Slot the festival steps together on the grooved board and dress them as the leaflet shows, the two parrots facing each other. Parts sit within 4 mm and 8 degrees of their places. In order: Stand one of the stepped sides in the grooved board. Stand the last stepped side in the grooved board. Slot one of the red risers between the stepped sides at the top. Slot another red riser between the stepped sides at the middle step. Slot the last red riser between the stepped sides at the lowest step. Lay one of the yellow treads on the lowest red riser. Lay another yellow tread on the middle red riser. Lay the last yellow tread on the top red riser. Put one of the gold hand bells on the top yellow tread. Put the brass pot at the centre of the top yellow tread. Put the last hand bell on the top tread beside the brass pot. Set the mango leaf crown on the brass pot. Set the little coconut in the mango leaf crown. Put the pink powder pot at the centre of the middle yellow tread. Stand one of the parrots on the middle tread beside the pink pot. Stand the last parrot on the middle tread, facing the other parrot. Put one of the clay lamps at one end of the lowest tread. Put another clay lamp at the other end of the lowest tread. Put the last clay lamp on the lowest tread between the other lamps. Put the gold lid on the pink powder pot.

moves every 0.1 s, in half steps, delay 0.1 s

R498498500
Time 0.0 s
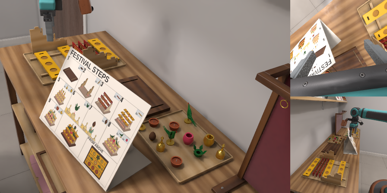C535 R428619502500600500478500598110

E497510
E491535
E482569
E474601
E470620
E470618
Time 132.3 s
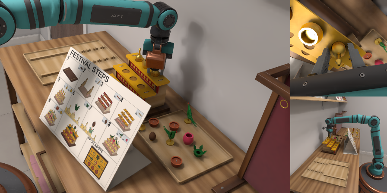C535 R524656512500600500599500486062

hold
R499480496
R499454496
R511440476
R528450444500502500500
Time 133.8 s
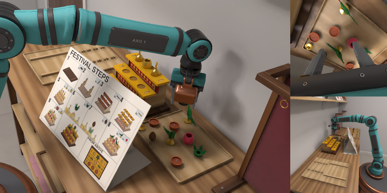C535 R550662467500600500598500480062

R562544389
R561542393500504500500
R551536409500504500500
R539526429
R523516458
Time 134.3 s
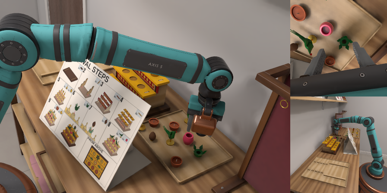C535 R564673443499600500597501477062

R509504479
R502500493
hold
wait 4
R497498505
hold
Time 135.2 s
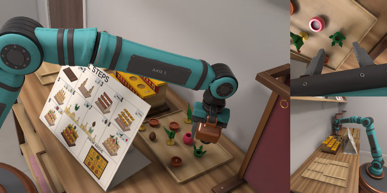C535 R566673440500600500597500476062

hold
hold
hold
R498522500
R498548500
R498574500
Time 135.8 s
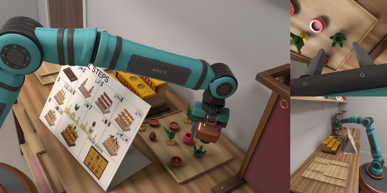C535 R565674441500600500597500476062

R498578500
R496566501
R498548500500502498500
R498526500
hold
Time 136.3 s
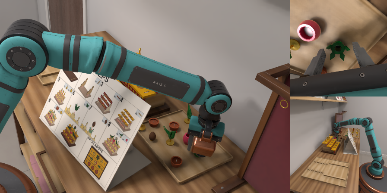C535 R565690441500600500597500476062

hold
hold
R498496500500500500460
R498496500500500500460
R498496500500500500460
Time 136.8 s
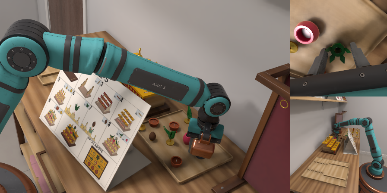C535 R565691441500600500597500476046

R498498500500500500490
R498494500500500500490
R498470500500498500490
R494442508
R479418532500494500500
R463412560500490500500
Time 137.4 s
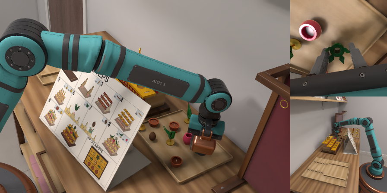C535 R565685442500600500597500476045

R449418586500486500500
R442424599500484500500
R438428602500484500500
R438430602500484500500
R440430602502484500500
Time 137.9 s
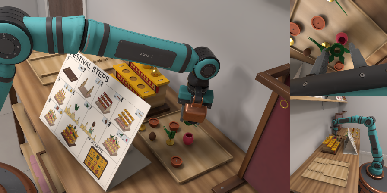C535 R554668461500600499599500487045

R440430602502482502500
R439428600502482502500
R439428601500482502500
R440430600500484500500
R439430601500484500500
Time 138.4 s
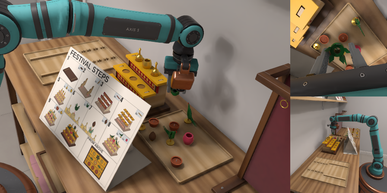C535 R541653483500600499600500500045

R441430601502484500500
R441430600502482500500
R440430601502482500500
R439430599502482500500
R436438601502482502500
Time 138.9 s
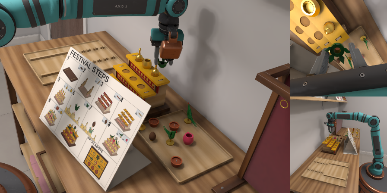C535 R528639505501600499599499513045

R437456600502484502500
R446502588500486500500
R461546566500490500500
R478568536
R491558514502496500500
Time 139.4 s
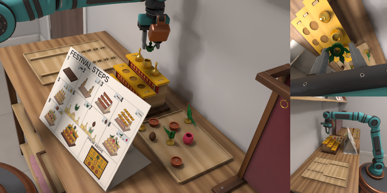C535 R517639525500600499597500524045

R496534501
hold
hold
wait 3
R499496496
R500496494
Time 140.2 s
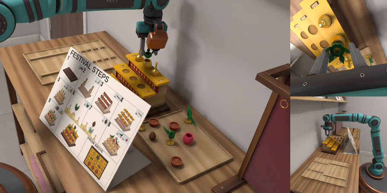C535 R516644526500600500597500525045

hold
hold
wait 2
R499502498
R499506498
R499510498
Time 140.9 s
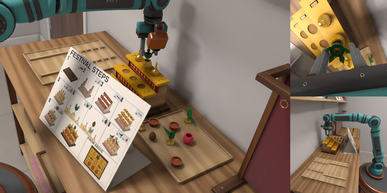C535 R517644525500600500597500525045

R498510500498500500500
R499510498
R499510498
R499510498
R499510498
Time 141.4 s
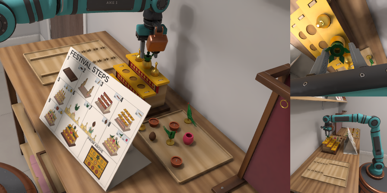C535 R517647525500600499597500525045

R499510498
R499508498
R499504498
hold
hold
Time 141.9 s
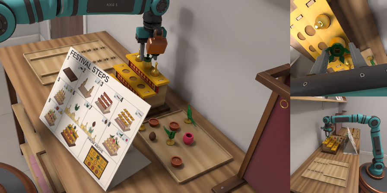C535 R517649525500600499597500525045

hold
R499498498500500500510
hold
hold
hold
R499480498
